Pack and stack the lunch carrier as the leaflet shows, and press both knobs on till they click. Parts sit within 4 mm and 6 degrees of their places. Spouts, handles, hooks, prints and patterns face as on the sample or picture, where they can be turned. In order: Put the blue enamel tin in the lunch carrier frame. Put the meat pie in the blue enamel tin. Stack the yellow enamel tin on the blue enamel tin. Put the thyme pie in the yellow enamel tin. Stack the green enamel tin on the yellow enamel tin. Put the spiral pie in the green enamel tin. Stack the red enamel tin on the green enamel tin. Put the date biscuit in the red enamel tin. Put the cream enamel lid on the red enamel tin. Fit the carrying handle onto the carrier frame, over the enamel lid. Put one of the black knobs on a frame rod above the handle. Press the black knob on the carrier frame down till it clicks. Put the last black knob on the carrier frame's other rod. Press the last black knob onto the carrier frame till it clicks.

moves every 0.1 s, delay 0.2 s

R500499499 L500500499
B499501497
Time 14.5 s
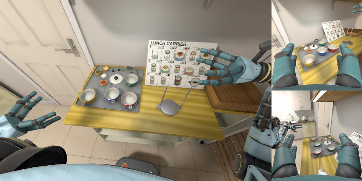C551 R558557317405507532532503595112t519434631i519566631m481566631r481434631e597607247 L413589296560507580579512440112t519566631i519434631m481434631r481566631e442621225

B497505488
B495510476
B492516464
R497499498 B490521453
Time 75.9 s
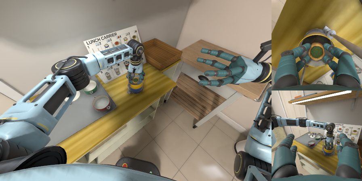C550 R556551318406507533533503594112t519434631i519566631m481566631r481434631e594602248 L500618369500600499402500520031t518524631i519477630m481474631r481525631e444559316

L499498499m500497500
Li500497500
Li500498500
hold
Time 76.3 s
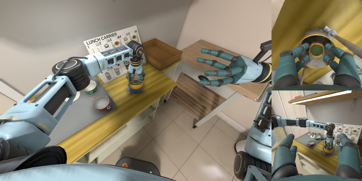C550 R556551318406507533533503594112t519434631i519566631m481566631r481434631e594602248 L500620369501600500402501520040t518529631i519473631m481472631r481528631e444559316

hold
L499495499
L499489498
L499476498
L499464499t500506500i500493500m500493500r500507500
L497450500t500518500i500481500m500481500r500519500
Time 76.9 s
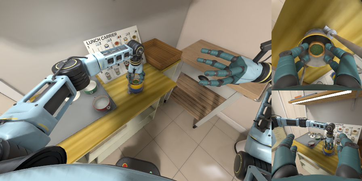C550 R556551318406507533533503594112t519434631i519566631m481566631r481434631e594602248 L500619369501600500402501520042t518529631i519471631m481471631r481529631e444559316

L494443500t500529500i500471500m500471500r500529500
L488443502t500524500i500473500m500473500r500527500
L481450503t500515500
L472462506t500507500
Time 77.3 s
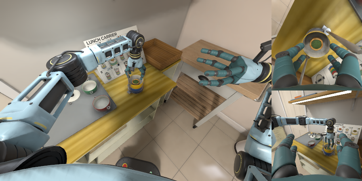C550 R556551318406507533533503594112t519434631i519566631m481566631r481434631e594602248 L499606369501600500402501520075t518546631i519455632m481455632r481545632e442553317

L463475508500499500500
L454489511
L446502513500498501500i500499500m500499500
L439513513500498501500
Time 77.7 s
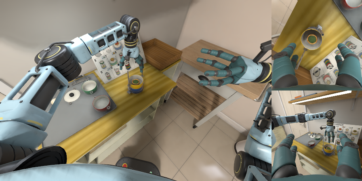C550 R556551318406507533533503594112t519434631i519566631m481566631r481434631e594602248 L493593371501600500402501520108t518562631i519438631m481438631r481562631e438547317

L434522511500498501500
L431527507500498500500
L429529503500498500500
L428529497500498500500
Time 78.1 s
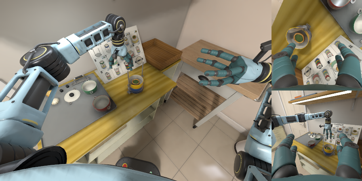C550 R556551318406507533533503594112t519434631i519566631m481566631r481434631e594602248 L476595376500600500402500519109t518563631i519437631m481437631r481562631e428549316

L428529492500498501500
L428529486500498501500
L429529482500498501500
L432530479500498500500
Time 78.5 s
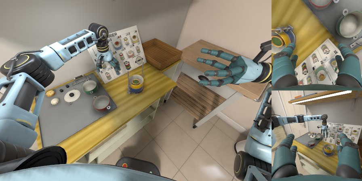C550 R556551318406507533533503594112t519434631i519566631m481566631r481434631e594602248 L455604376501600500401501516110t518563631i519437631m481437631r481562631e414553311

L436530478500498500500
L444531480499498500500
L453530483
L466525487
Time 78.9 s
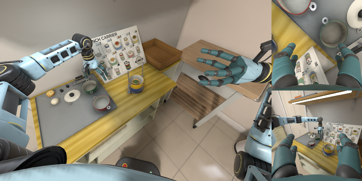C550 R556551318406507533533503594112t519434631i519566631m481566631r481434631e594602248 L434613372500600500401500514110t518563631i519437631m481437631r481562631e399556302

L476518491
L487511494
L493505496
hold
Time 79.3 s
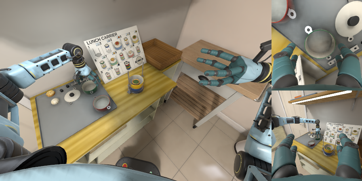C551 R557553319406507532532503595112t519434631i519566631m481566631r481434631e596603249 L423623367501600499401501513110t518563631i519437631m481437631r481562631e394559296

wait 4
L501499499
L502499499
hold
L502499499
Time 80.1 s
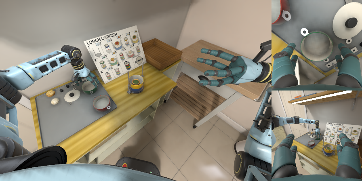C551 R557553319406507532532503595112t519434631i519566631m481566631r481434631e596603249 L420625366500600499401500513110t518563631i519437631m481437631r481562631e393559295

hold
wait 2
L500504499
L499509499501499500500
L499516498e502503502
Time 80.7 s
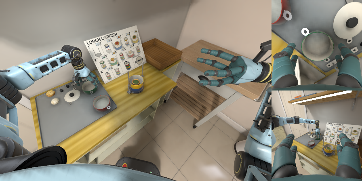C551 R557553319406507532532503595112t519434631i519566631m481566631r481434631e596603249 L421625366500600499401500513110t518563631i519437631m481437631r481562631e394559295

L498521498e502503501
L499520498
L499516498
hold
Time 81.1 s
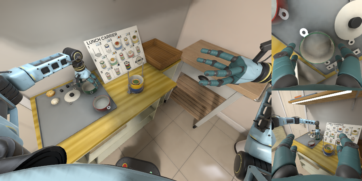C551 R557553319406507532532503595112t519434631i519566631m481566631r481434631e596603249 L420629366500600500401500512110t518563631i519437631m481437631r481562631e394560295

L500504499
hold
Lt500494500i500506500m500506500r500494500
Lt500488500i500512500m500512500r500488500
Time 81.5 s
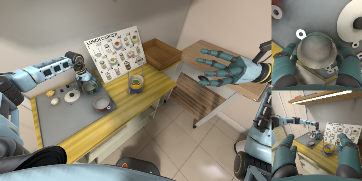C551 R557553319406507532532503595112t519434631i519566631m481566631r481434631e596603248 L420633366500600500401500512110t518563631i519437631m481437631r481562631e394561296

Lt500489500i500511500m500512500r500488500
Lt500489500i500511500m500511500r500489500
Lt500498501i500503501m500504501r500497501
Lt500492501i500514502m500515502r500486502
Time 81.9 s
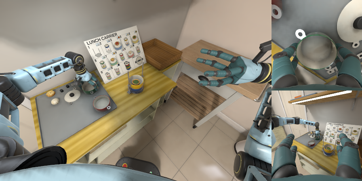C551 R557553319406507532532503595112t519434631i519566631m481566631r481434631e596603248 L420633366500600500401500512091t518553631i519446631m481446631r481553631e394561296

Lt500485501i500525501m500526501r500476501
Lt500482500i500528500m500529500r500472500
Lt500483501
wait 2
L500495499
L501490499
L502480499500501500500
L505469499500502500500
L512457499500506500500
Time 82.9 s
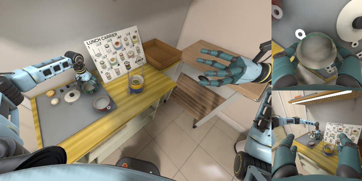C552 R557553319406507532532503595112t519434631i519566631m481566631r481434631e596603248 L420632366500600500401500512088t519552631i519447631m481447631r481552631e394561295

L521449500500510500500
L531447500500516500500
L540447501500521500500
L546449501500524500500
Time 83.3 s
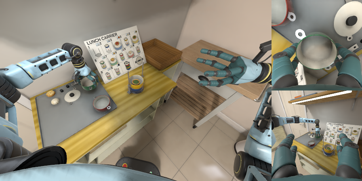C551 R557553319406507532532503595112t519434631i519566631m481566631r481434631e596603248 L424620367500600500402500518088t519552631i519447631m481447631r481552631e394558295

L549450501500526500500
L550451501500526500500
L550452501500526500500
L551454501500526500500
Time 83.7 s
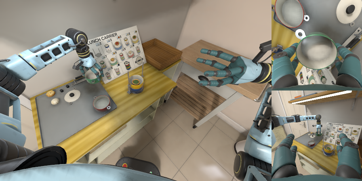C551 R557553319406507532532503595112t519434631i519566631m481566631r481434631e596603248 L437605367500600500409500542088t519552631i519447631m481447631r481552631e398554300

L552456501500527500500
L554460501500527500500
L556464501500527500500
L558470501500526500500
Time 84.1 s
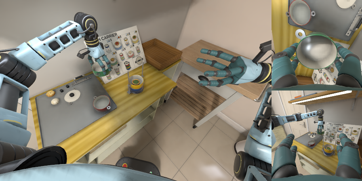C551 R557553319406507532532503595112t519434631i519566631m481566631r481434631e595603248 L452591368500600500424500565088t519552631i519447631m481447631r481552631e406550306

L560474501500526500500
L562481501500526500500
L563486501500526499500
L564492501500526499500
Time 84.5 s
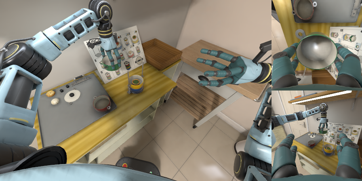C552 R557553318406507532532503595112t519434631i519566631m481566631r481434631e595603248 L470582369500600500445500583088t519552631i519447631m481447631r481552631e418546312

L563497501501526499500
L557503501501524500500
L549507500501520500500
L536507500501514500500
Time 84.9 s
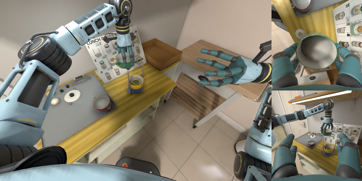C552 R557553318406507532532503595112t519434631i519566631m481566631r481434631e595603248 L489580369500600499470501595088t519552631i519448631m481447631r481552631e435543316

L524506499
L513503499501504499500
hold
hold
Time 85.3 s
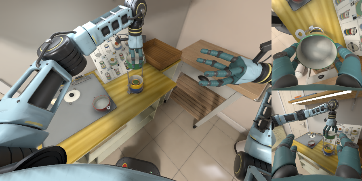C552 R557553318406507532532503595112t519434631i519566631m481566631r481434631e595603248 L500582369500600499484501599088t519552631i519448631m481447631r481552631e447543316

L499500499
hold
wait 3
L498499498t499483501i501527501m501528501r501473500
L497499498i501527501m501528501r501473500
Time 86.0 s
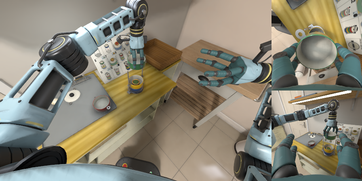C552 R557553318406507532532503595112t519434631i519566631m481566631r481434631e595603248 L501582370500600500485500599088t519552631i519448631m481447631r481552631e448543316

Li501527501m501528501r501473500
Li501527500m501528500r501473500
Li501527500m501528500r501473500
Li501527500m501528500r501473500
Li501527500m501528500r501473500
Li501527500m501528500r501473500
L498501498i501527500m501528500r501473500
L498504498i501527500m501528500r501473500
L497511498i501527500m501528500r501473500
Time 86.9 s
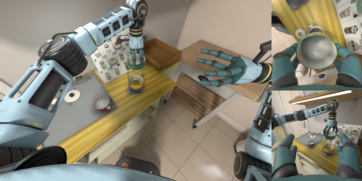C552 R557553318406507532532503595112t519434631i519566631m481566631r481434631e595603248 L501582369500600500485500599088t519552631i519448632m481447632r481552631e448543316

L497519498i501527500m501528500r501473500
L497525498i501527500m501528500r501473500
L497526498i501527500m501528500r501473500
L498525498i501527500m501528500r501473500
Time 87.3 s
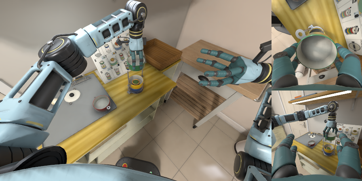C552 R557553318406507532532503595112t519434631i519566631m481566631r481434631e595603248 L500585369500600500485500599088t519552631i519448632m481447632r481552631e447544316

L499523498500500500500i501527500m501528500r501473500
L499525498i501527500m501528500r501473500
L499530498i501527500m501528500r501473500
L499534499i501526500m501528500r501473500
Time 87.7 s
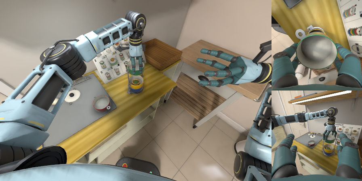C552 R557553318406507532532503595112t519434631i519566631m481566631r481434631e595603248 L500593369500600500485500599088t519552631i519448632m481447632r481552631e445548316

L499537498i501526500m501528500r501473500
L499536499i501527500m501528500r501473500
L499534498i501527500m501528500r501473500
L499527498i501526500m501528500r501473500
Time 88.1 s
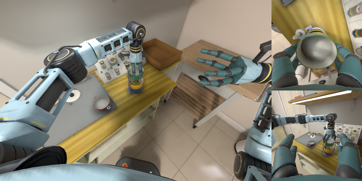C552 R557553318406507532532503595112t519434631i519566631m481566631r481434631e595603248 L500601369500600500485500599088t519552631i519448632m481447632r481552631e444553316

L499519498i501526500m501528500r501473500
L499512498t500491501i501513501m501514501r501486501
Lt500501500i500501500m500501500r500501500
L499502499t500502500i500498500m500498500r500502500
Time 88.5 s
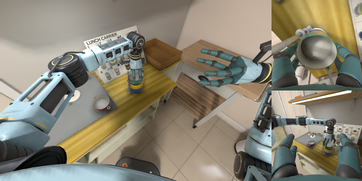C552 R557553318406507532532503595112t519434631i519566631m481566631r481434631e595603248 L500612369500600500485500599088t519552631i519448632m481447632r481552631e444557316

Lt500504500i500496500m500496500r500504500
Lt500506500i500494500m500494500r500505500
Lt500506500i500494500m500495500r500505500
Lt500503500i500498500m500498500r500503500
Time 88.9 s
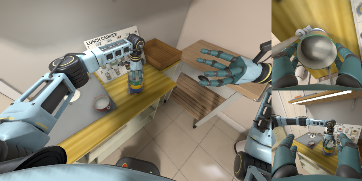C552 R557553318406507532532503595112t519434631i519566631m481566631r481434631e595603248 L500614369500600500485500599094t519555631i519445631m481444631r481555631e444558316

hold
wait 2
L499495499
L499489499
L499477499
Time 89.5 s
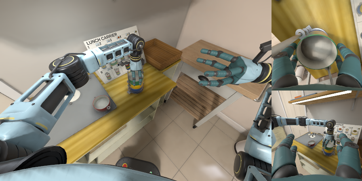C552 R557553318406507532532503595112t519434631i519566631m481566631r481434631e595603248 L500614369500600500485500599103t519560631i519441631m481440631r481560631e444558316

L499464499t500494500i500505500m500506500r500494500
L498448499t500488500i500511500m500512500r500488500
L496437498t500488500i500511500m500511500r500489500
L490436498500498500500t500489500i500510500m500511500r500489500
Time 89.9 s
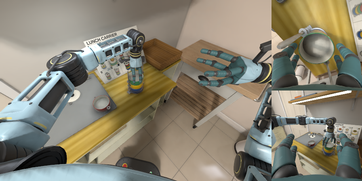C552 R557553318406507532532503595112t519434631i519566631m481566631r481434631e595603248 L500607369500600500485500599097t519556631i519443632m481443631r481557631e444555316

L482441496499494500500t500488500i500510500m500511500r500489500
L468455495499488500500t500488500i500511500m500511500r500489500
L454468494499483500500t500490500i500510500m500511500r500489500
L442483493500478500500t500495500i500509500m500504500r500496500
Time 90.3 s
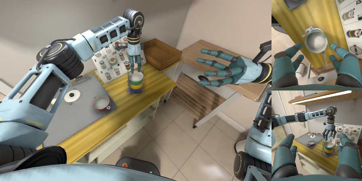C551 R557553318406507532532503595112t519434631i519566631m481566631r481434631e595603248 L498590369500600500483500599072t519543631i519455632m481455631r481545631e443547316

L433494492500475501500t500497500i500504500m500505500r500495500
L428502491499473501500m500502500r500498500e440503485
L427507491499473500500t500494499i500507499m500509499r500491499
L427511491499472500500t500499500i500501500m500501500r500499500
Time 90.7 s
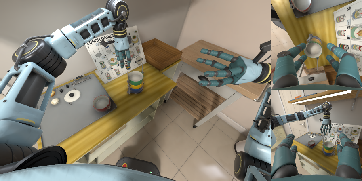C552 R557553318406507532532503595112t519434631i519566631m481566631r481434631e595603248 L481583367500600500461500592052t519533631i519465632m481464631r481536631e430545315

L428515491499472500500t500501500i500501500m500501500r500499500
L429518490499472501500i500499500
L430520490499473501500
L430523491499473501500
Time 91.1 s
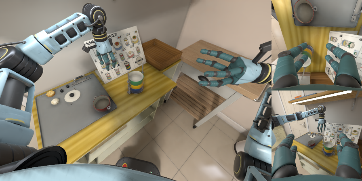C551 R557553318406507532532503595112t519434631i519566631m481566631r481434631e595603248 L462585366501600500439501579048t519531631i519467631m481468631r481532631e412547309

L431524491500473501500
L431526491500472501500
L431526491500472501500
L431526491500472500500
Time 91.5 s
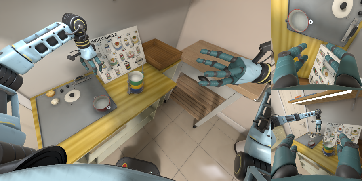C551 R557553319406507532532503595112t519434631i519566631m481566631r481434631e595603248 L438593363500600499417501556049t519532631i519467631m481468631r481532631e399550301

L431526491500473500500
L431526491500473500500
L431526491500473501500
L432525491500473501500
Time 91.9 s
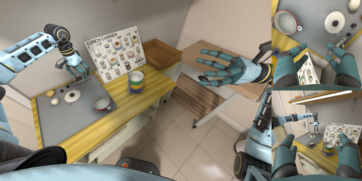C551 R557553319406507532532503595112t519434631i519566631m481566631r481434631e596603248 L418601361501600500405501530049t519532631i519467631m481468631r481532631e389552291

L432526491500472501500
L432526491500472501500
L432526491500472501500
L431525491500473501500
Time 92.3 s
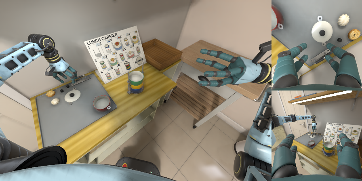C551 R557553319406507532532503595112t519434631i519566631m481566631r481434631e596603248 L397609359501600499400501501049t519532631i519467631m481468631r481532631e384554284

L432525491500473501500
L433526491501473501500
L436527491501473501500
L444527492501476501500
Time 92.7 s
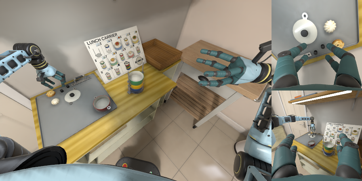C551 R557553319406507532532503595112t519434631i519566631m481566631r481434631e596603248 L376618357501600499404501473049t519532631i519467631m481468631r481532631e383555281

L454527494500480501500
L468523495500487501500
L481518497
L491511498
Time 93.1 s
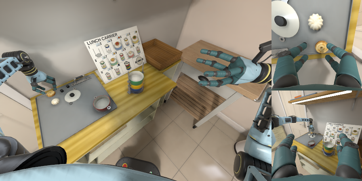C551 R557553319406507532532503595112t519434631i519566631m481566631r481434631e596603249 L359626355501600499413501450049t519532631i519467631m481468631r481532631e385558284

hold
hold
hold
hold
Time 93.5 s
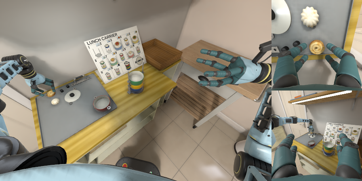C551 R557553319406507532532503595112t519434631i519566631m481566631r481434631e596603248 L355630355501600499415500447049t519532631i519467631m481468631r481532631e387560287

hold
hold
L502498499
L503498499
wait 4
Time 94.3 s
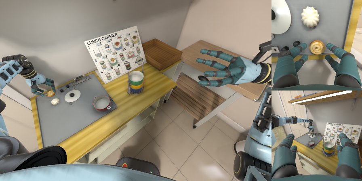C551 R557553319406507532532503595112t519434631i519566631m481566631r481434631e596603248 L356630355501600499415500447049t519532631i519467631m481468631r481532631e387560287

L501501499t500495500i500505500m500505500r500495500
L500505499501499501500
L500509498t500495500i500505500m500505500r500495500
L499512498t500499499i500503499
L500511498t500496499i500507498m500507498r500493498
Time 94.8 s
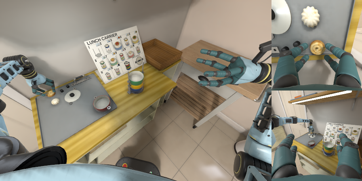C551 R557553319406507532532503595112t519434631i519566631m481566631r481434631e596603248 L356631355500600500416500446042t519528631i519471631m481471631r481529631e387560287

L500509499t500498500i500504499m500503499r500497499
Lt500496500i500505499m500505499r500495499
L501502498t500501501i500499501m500499501r500501501
L502500497t500501501m500498501r500502501
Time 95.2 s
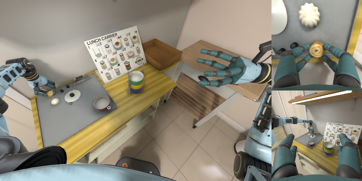C551 R557553319406507532532503595112t519434631i519566631m481566631r481434631e596603248 L355634355500600500416500446033t519525631i519476630m481476630r481524630e387561287

L503499496
L503499496
L504499496t500503499i500497500m500496500r500505500
L503500497i500497500m500497500r500506500
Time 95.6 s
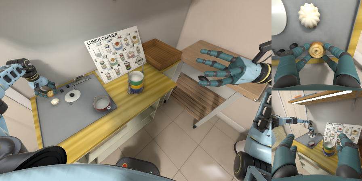C551 R557553319406507532532503595112t519434631i519566631m481566631r481434631e596603248 L356635355500600500416500446035t519526631i519475631m481475631r481524631e387561287

L502501498t500502500r500506500
L500503499
L500505499i500499500
Lr500502501
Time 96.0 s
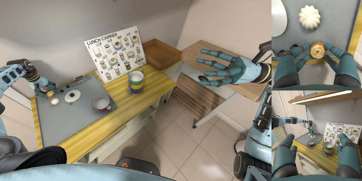C551 R557553319406507532532503595112t519434631i519566631m481566631r481434631e596603249 L356635354500600500416500446040t519528631i519472631m481472631r481529631e386561286

Lr500499501
Lr500498500
Lt500495500i500505500m500505500r500495500
Lr500494500
